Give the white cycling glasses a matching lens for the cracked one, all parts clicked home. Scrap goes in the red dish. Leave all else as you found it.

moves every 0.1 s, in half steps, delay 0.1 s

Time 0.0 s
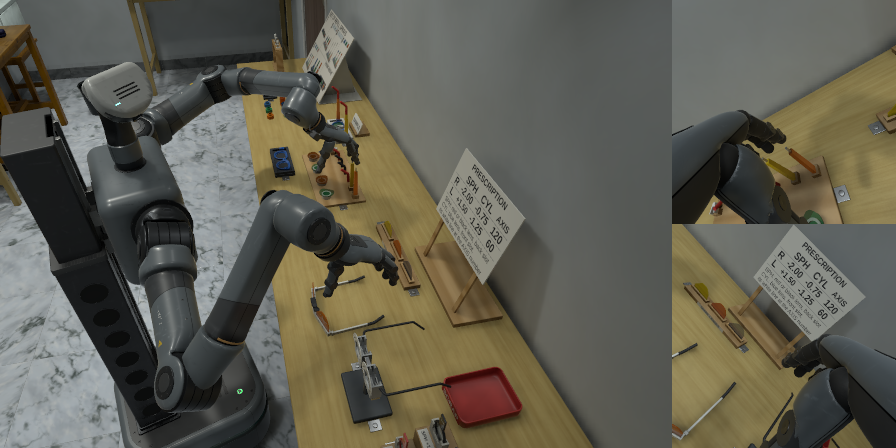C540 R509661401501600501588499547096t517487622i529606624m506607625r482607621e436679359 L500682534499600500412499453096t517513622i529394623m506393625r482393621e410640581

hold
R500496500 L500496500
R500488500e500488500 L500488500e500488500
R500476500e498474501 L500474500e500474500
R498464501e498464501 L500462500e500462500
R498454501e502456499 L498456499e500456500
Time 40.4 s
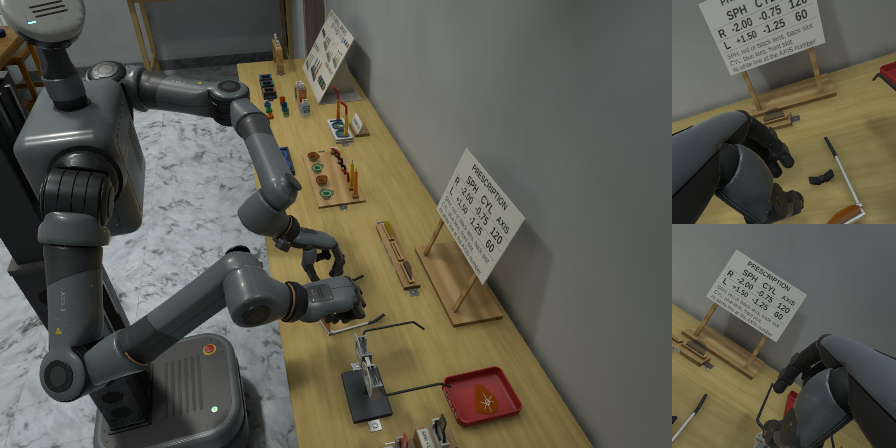C540 R505669391533592523589462524017t517522624i525566625m506543575r487540567e388675363 L493689433513597477413500451026t517475624i525432624m506432625r487460565e436623511

R530526556497510497500t500501500i500499500r500501500 L482492606501504516500r500500501e495486606
R525534553496510499500t500501500i500499500 L475498604500502515500e487492600
R518542551496512501500t501510498i500493498m500500498r500500499 L471502603500500513500e479494601
R512548546497514505500t500502500i500501500m500501500r500499500 L467504604500500508500e471494597
R507552542496514507500t500501500m500500501 L465504603500500506500e463496597
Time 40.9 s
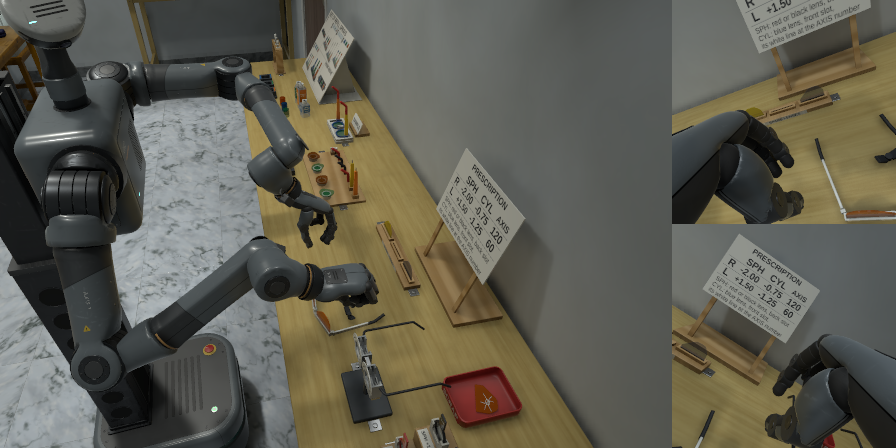C540 R512677404536592518591462517010t517527623i525563624m506543574r487541567e395681372 L488687458501597477413489452026t517475624i525432624m506432625r487460567e434619539

R503556539493514512500r500500501 L462502602500498506500
R502556533495516516500 L458500601
R502548527495514516500 L457496599499498502500
R501542523493514519500 L455490598498496501500
R500536521493514519500 L453482594498494501500
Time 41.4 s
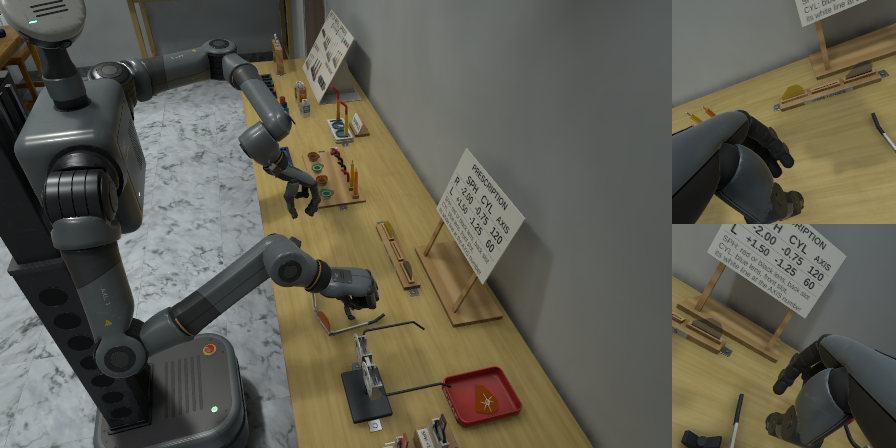C540 R513691413526596509596473506010t517528623i525565625m506543575r487540567e398686382 L477687486497597476414486451026t517475624i525432624m506432625r487460567e421616565

R501528518495512518500 L453474586498494499500
R503522516495510518500 L456468576499494496500
R504516513495508518500 L466470559499496496500
R504512511494508514500 L476478539499496498500
R505510509495506512500 L487490519499498498500
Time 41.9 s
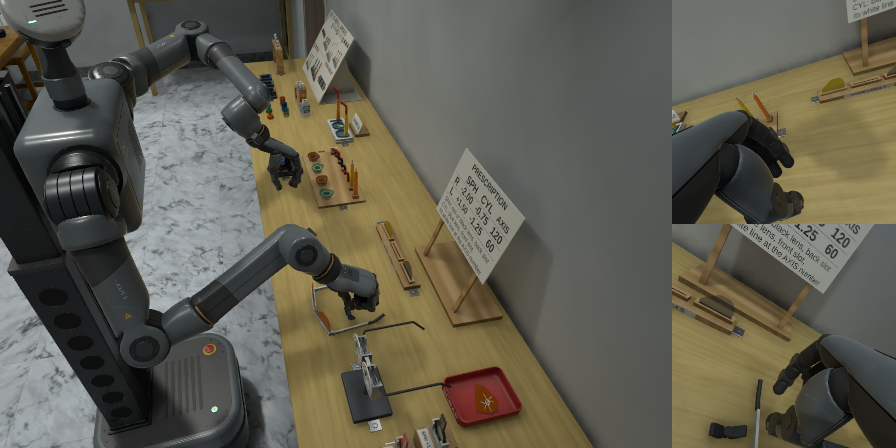C540 R513699418508600502600492495010t517528623i525565625m506543575r487540567e407687387 L464679508502596474416487447026t517475624i525432624m506432625r487460567e400609582

R504508507498504507500 L497498505
R501504502499502504500
hold
hold
hold
hold
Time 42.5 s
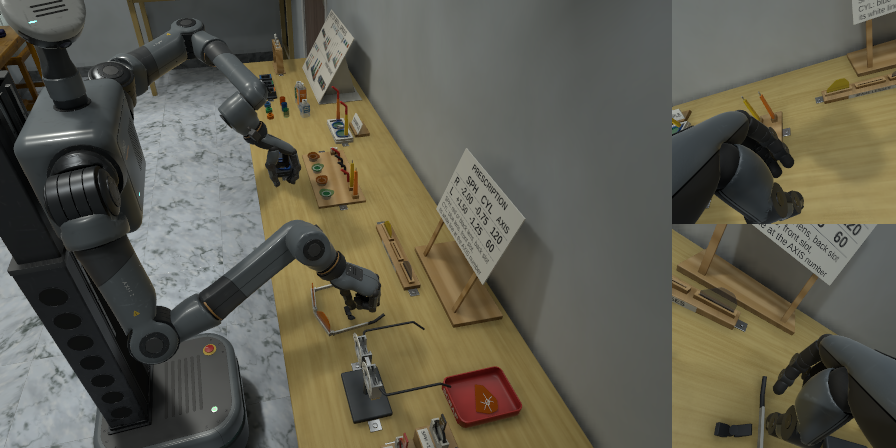C540 R514700419503600500600497493010t517528623i525565625m506543575r487540567e410687389 L464678510503596474416488447026t517475624i525432624m506432625r487460567e396608584

R492514502
R483528505501500498500
R479540506
R481548506
R489544504
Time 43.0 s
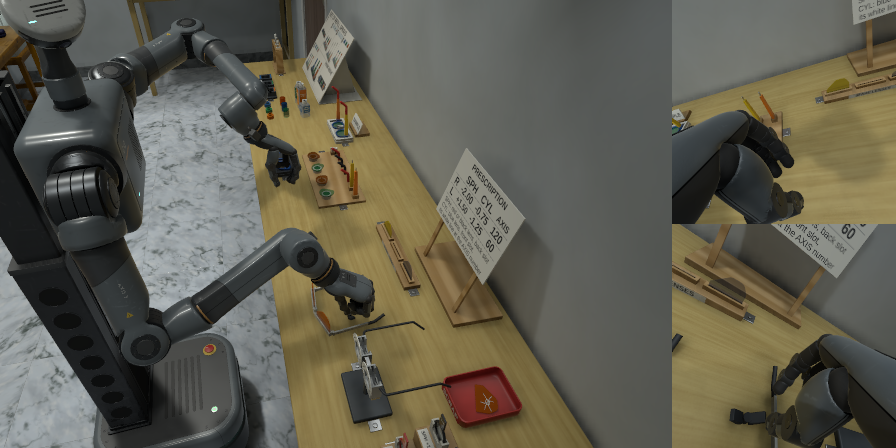C540 R510707420504600500600496493010t517528623i525565625m506543575r487540567e405688389 L464678510503596474416488447026t517475624i525432624m506432625r487460567e396608584

R496532501 L500500500
R500518500
hold
hold
hold
hold
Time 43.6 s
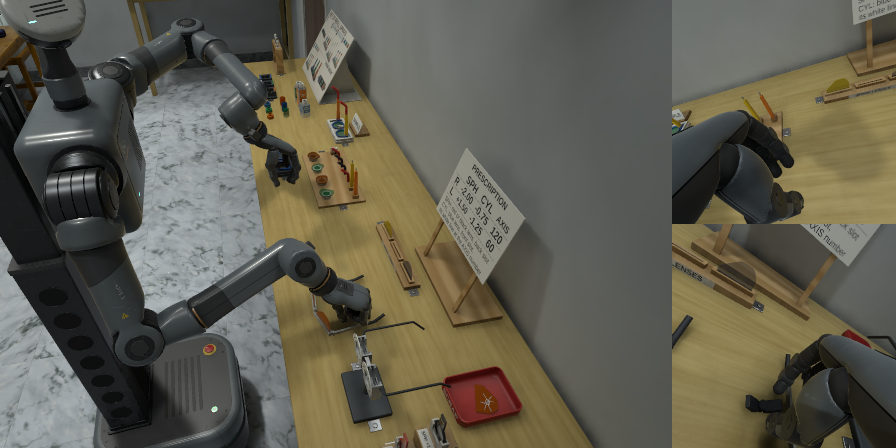C540 R509713421504600500600496493010t517528623i525565625m506543575r487540567e402689389 L464678510503596474416488447026t517475624i525432624m506432625r487460567e396608584

hold
R500498500
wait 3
Rt500505500i500496500
hold
Ri500496500
Rt500504500i500496500
Rt500504500i500496500
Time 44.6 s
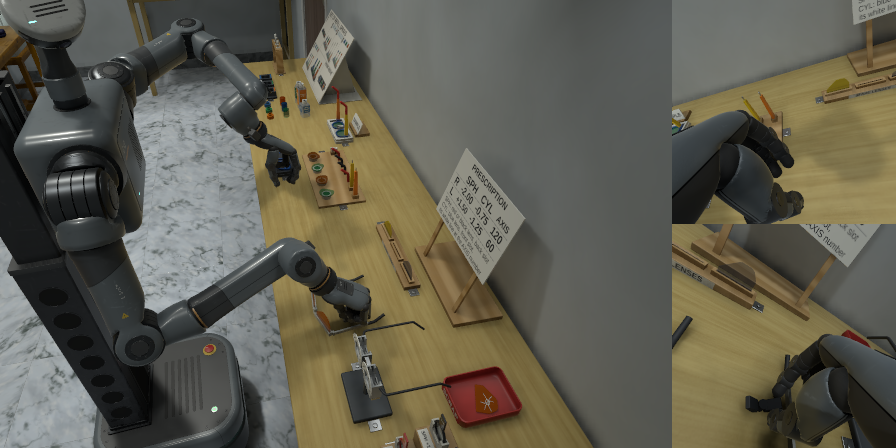C540 R509713421504600500600496493003t517532623i525561625m506543575r487540567e402689389 L464678510503596474416488447026t517475624i525432624m506432625r487460567e396608584

Ri500496500
Rt500501499i500498499
Rt501506498i500493497m500500498r500500498
Rt501511496i499489495m500500497r500500497
Rt501513496i499489496
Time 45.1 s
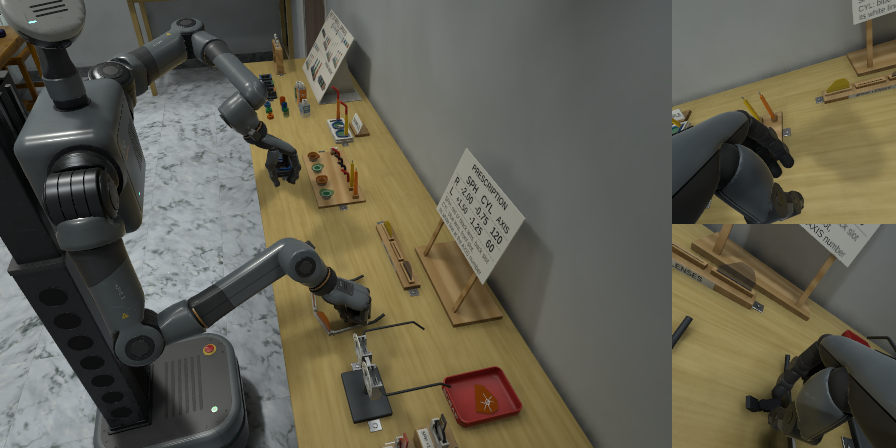C540 R509713421504600500600496493000t517534623i524558624m506543574r487540566e402689389 L464678510503596474416488447026t517475624i525432624m506432625r487460567e396608584

Rm500500497r500500497
Rm500500497r500500497
Rt503511497i499489496m500500497r500500497
Rm500500497r500500497
hold
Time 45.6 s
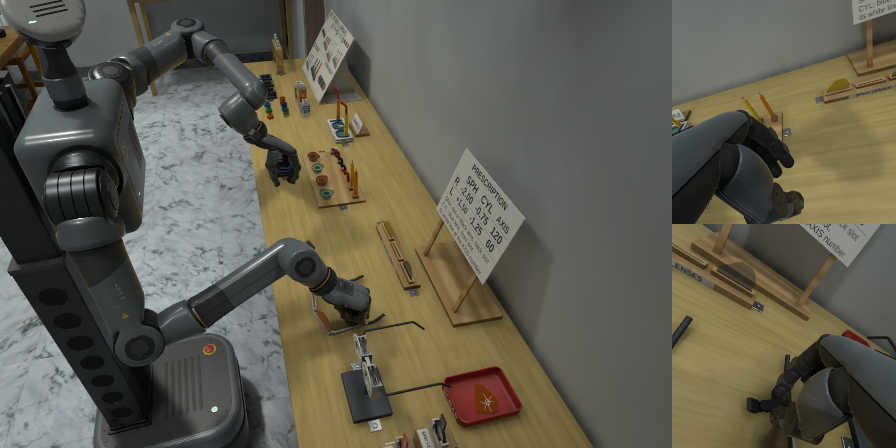C540 R509713421504600500600496493000t515536623i524558624m506544570r487540562e402689389 L464678510503596474416488447026t517475624i525432624m506432625r487460567e396608584

R499488498m500500497r500500497
R498466499
R492446500500502500500m500500497r500501498
R478432503500504500500
R456444505500506500500
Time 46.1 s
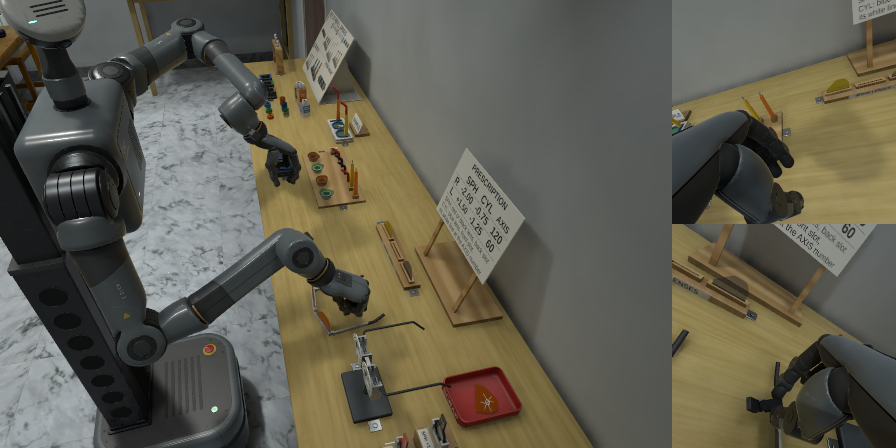C540 R508705420504600500600496492000t516535623i524558624m506544566r487541558e403688389 L464678510503596474416488447026t517475624i525432624m506432625r487460567e396608584

R430474511498510501500t504511497m500501498r500501499
R424496511499512502500
R440502508501510502500
R464504505
R486504502
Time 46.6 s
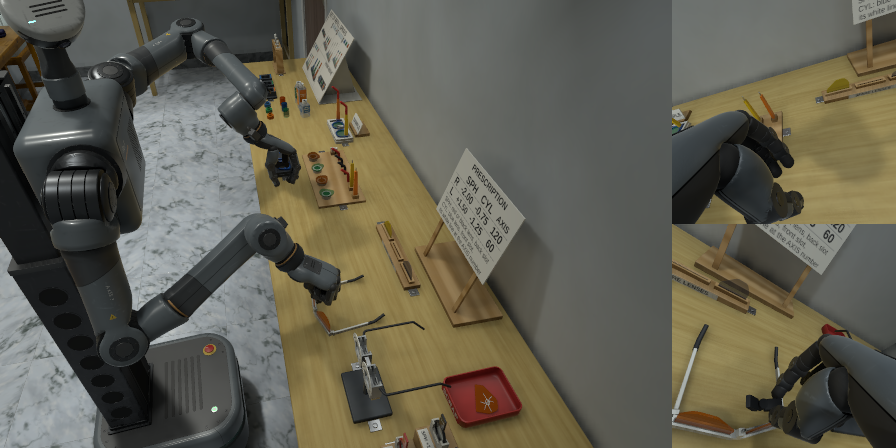C540 R492699423504600500599496484000t517535623i524558624m506545563r487542557e394690390 L463678510503596474416488447026t517475624i525432624m506432625r487460567e396608584

hold
hold
hold
R494510500499502502500
R487522500498502507500
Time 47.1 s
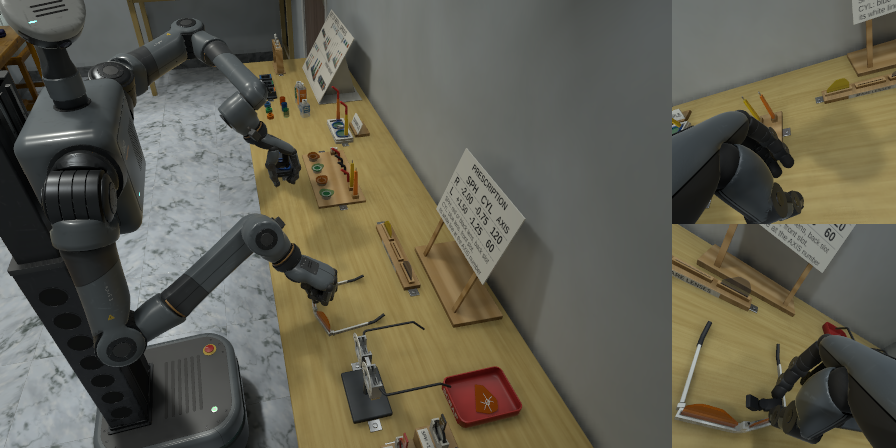C540 R491700423504600499599496483000t517535623i524558624m506545563r487542557e392690390 L464678510503596474416488447026t517475624i525432624m506432625r487460567e396608584

R487526500496502507500
R490522501495502506500
R496514499
R499510496501500502500
R503508495
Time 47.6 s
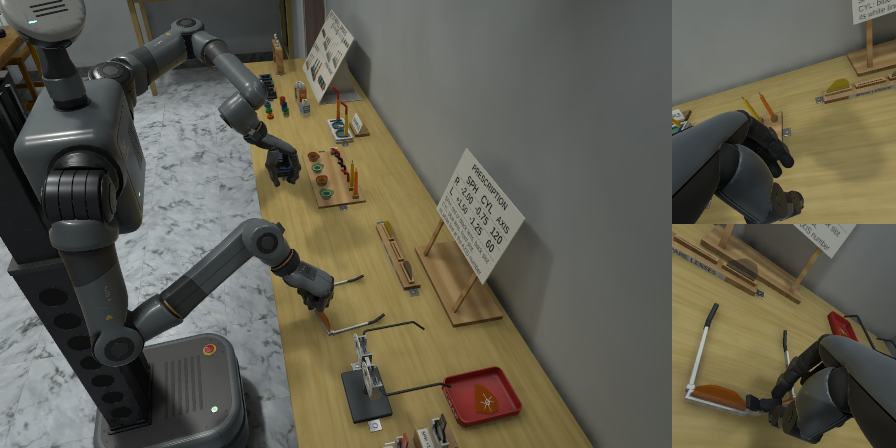C540 R488705423499600497598501482000t517535623i524558624m506545563r487542557e390690391 L464678510503596474416488447026t517475624i525432624m506432625r487460567e396608584

R503508497e501496491
R503506497
R501506498
R500504500
R500504500
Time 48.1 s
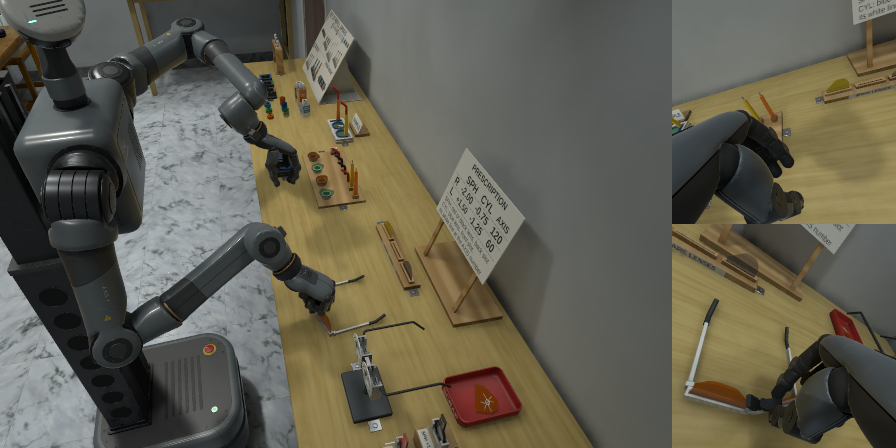C540 R489707422498600497598501482000t517535623i524558624m506545563r487542557e390690389 L464678510503596474416488447026t517475624i525432624m506432625r487460567e396608584

hold
R500502500
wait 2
Rt501506498i499495498
Rt501500500i500499500
Rt500499500i500501500
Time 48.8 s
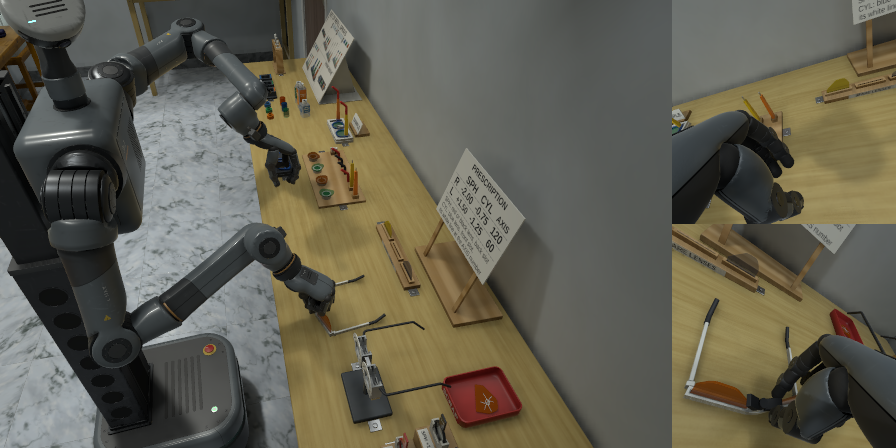C540 R489707422498600497598501482000t517535623i524558624m506545563r487542557e390690389 L464678510503596474416488447026t517475624i525432624m506432625r487460567e396608584

Rt500498500i500502500
Rt500498500i500502500
Rt500497500i500503500
Rt500491500i501509500m500499504r500499504
Rm500499507r500499505
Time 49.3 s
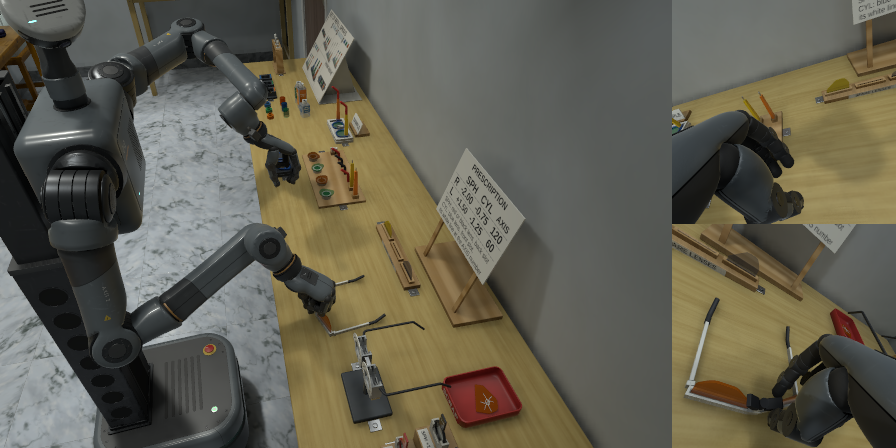C540 R489708422498600497598501482005t517531623i525561624m506545563r487542557e390690389 L464678510503596474416488447026t517475624i525432624m506432625r487460567e396608584

Rm500498508r500499505
Rm500500506r500499506
Rm500501505
hold
R498492501501498496500r500500502
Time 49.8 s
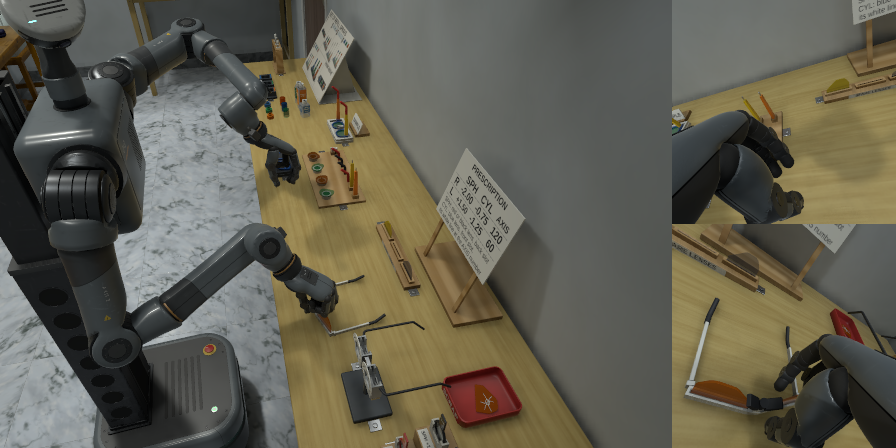C540 R489708422498600497598501482016t516524623i526569624m506543573r487540565e390690389 L464678510503596474416488447026t517475624i525432624m506432625r487460567e396608584

R496480501503496491500m500500501
R485478507503502489500
R470490518501516491500
R463502522500524494500
R472508517499520496500
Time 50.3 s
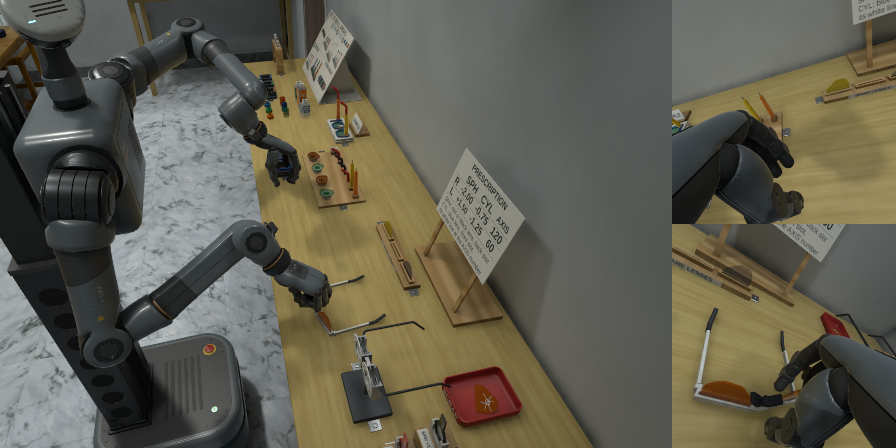C540 R485704424506600499597494476016t516524623i526569624m506544575r487540567e385690390 L464678510503596474416488447026t517475624i525432624m506432625r487460567e396608584

R485508511499510498500
R495506504500504500500
hold
hold
hold
R498502501
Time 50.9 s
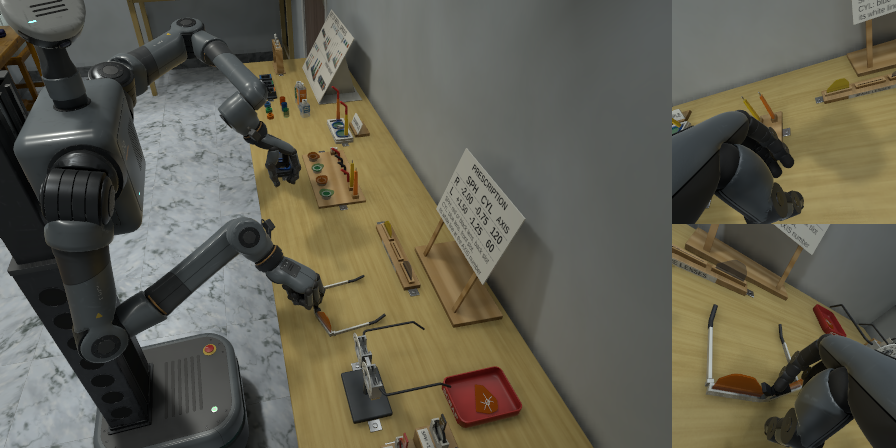C540 R482706426507600498595493469016t516524623i526569624m506544575r487540567e381690393 L464678510503596474416488447026t517475624i525432624m506432625r487460567e396608584

R500508500
R500514500
R500516500i500501501
R498522501
R500526500
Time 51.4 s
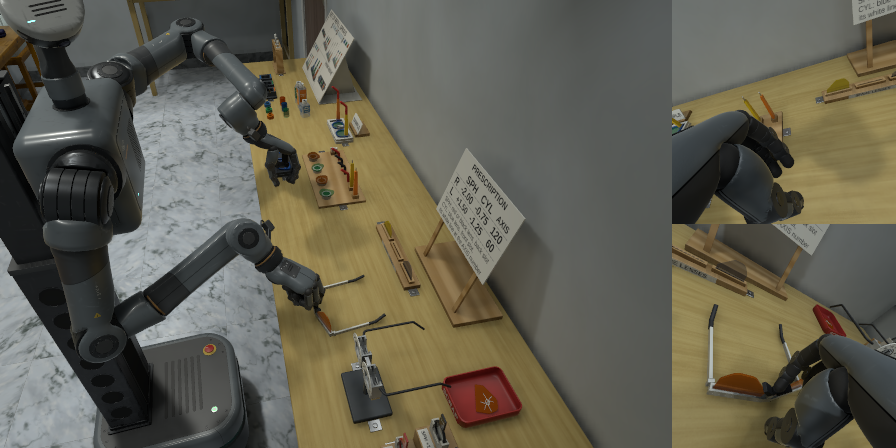C540 R482706426508600498595492469016t516524623i525568624m506544575r487540567e381690393 L463678510503596474416488447026t517475624i525432624m506432625r487460567e396608584

R500530500i500502501
R500532500
R498534501
R498536501i500504502
hold
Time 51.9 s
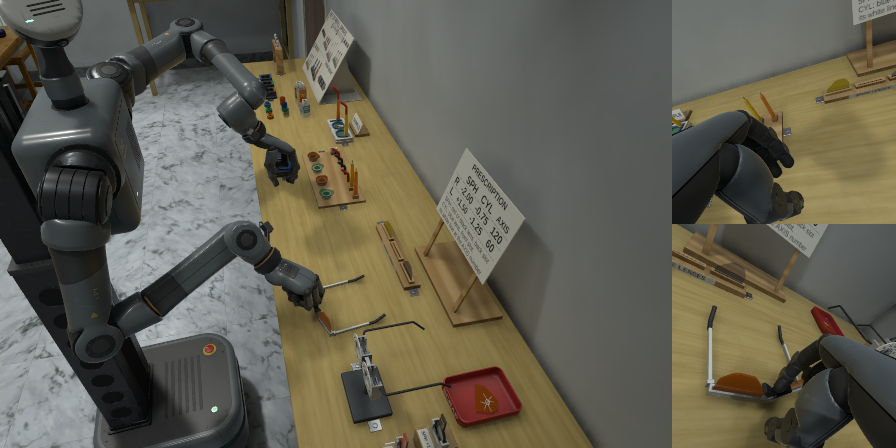C540 R482707426511599498594489469016t516524623i525567624m506544575r487540567e380690392 L463678510503596474416488447026t517475624i525432624m506432625r487460567e397608584

hold
R494522500i500505502
R490506501
R494486500
R502464499
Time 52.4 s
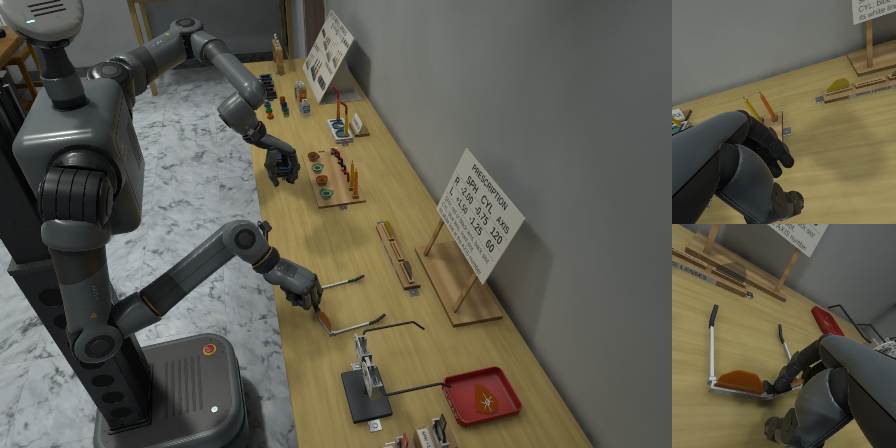C540 R481706427510600498594490469018t516524623i526571626m506544575r487540567e379690393 L463678510503596474416488447026t517475624i525432624m506432625r487460567e396608584

R515434495499500504500i500498499
R527418492499498504500i500497499
R535416491500498506500e589502519
R539422490500500506500e593496517
R531438493499500504500
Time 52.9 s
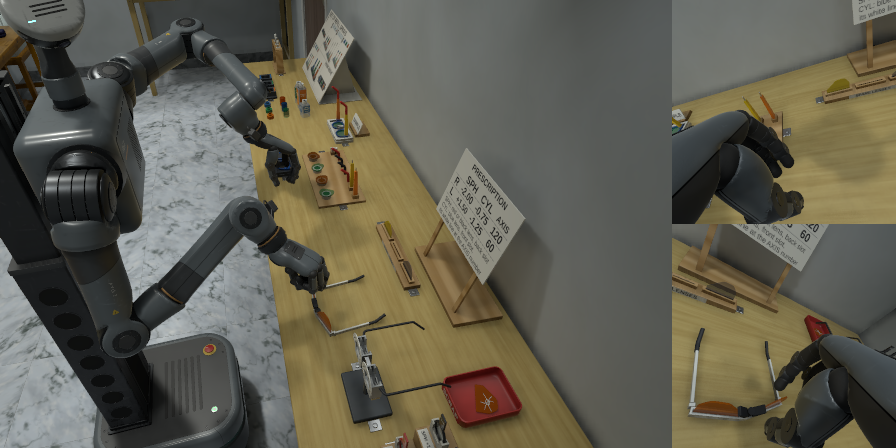C540 R485690425505600498595495469017t516524623i526570625m506544575r487540567e394692397 L463678510503596474416488447026t517475624i525432624m506432625r487460567e396608584

R519458494
R510478497
R502492499
hold
hold
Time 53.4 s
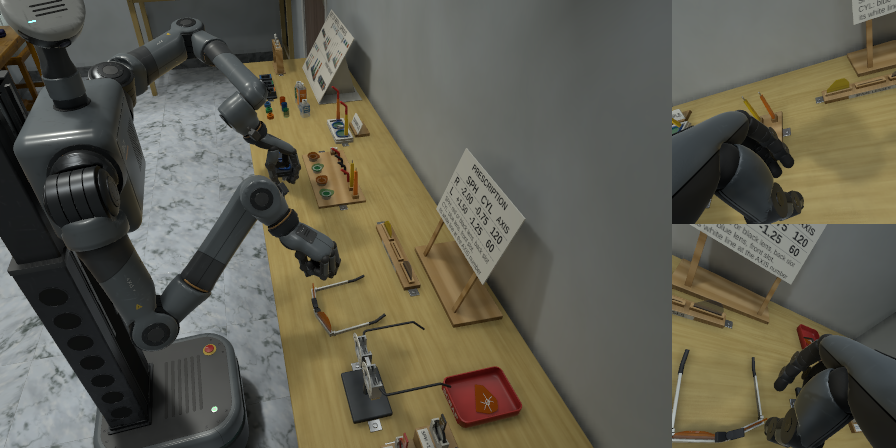C540 R490680424503600498595497469017t516524623i526570625m506544575r487540567e406690399 L464678510503596474416488447026t517475624i525432624m506432625r487460567e396608584

hold
hold
hold
R500502500
hold
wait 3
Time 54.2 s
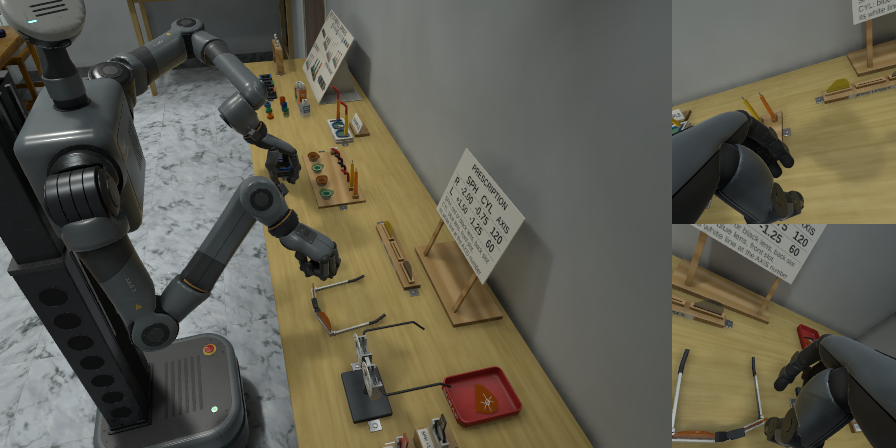C540 R490680424503600498595497469017t516524623i526570625m506544575r487540567e405690399 L464678510503596474416488447026t517475624i525432624m506432625r487460567e396608584

hold
hold
hold
hold
hold
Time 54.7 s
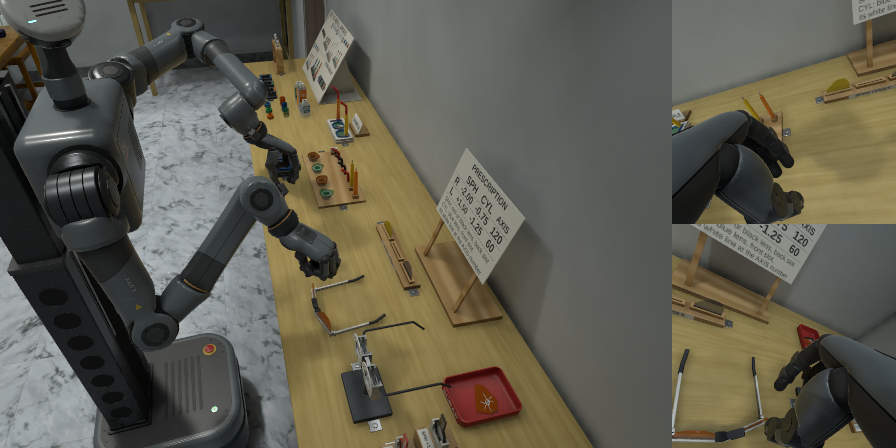C540 R490680424503600498595497469017t516524623i526570625m506544575r487540567e405690399 L464678510503596474416488447026t517475624i525432624m506432625r487460567e396608584

done
